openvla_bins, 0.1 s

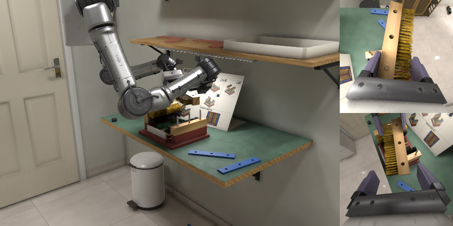R 99 -98 1431, -27 40 88, 92 -15 35, 92. L 36 -106 1590, 31 83 -47, -92 15 -35, 69. Base. Camera 638, -3 -95 -31

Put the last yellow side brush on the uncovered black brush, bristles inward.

127 131 134 128 128 128 249 128 128 128 128 128 128 154 128 128 128
